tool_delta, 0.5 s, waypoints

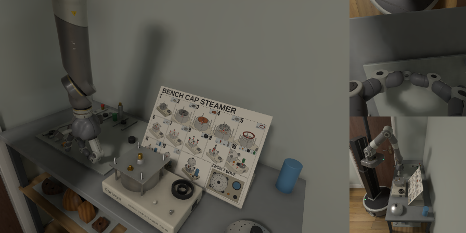R -280 508 628, 0 100 0, -77 0 64, 10, tips 0 -19 158, 30 105 171, 0 14 159, -30 105 171. Base. Camera 1342, 3 45 89, 100 -7 0

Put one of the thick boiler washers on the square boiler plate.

R499499494500500500490t500502499i500495503m500496498r500495503 B500500500
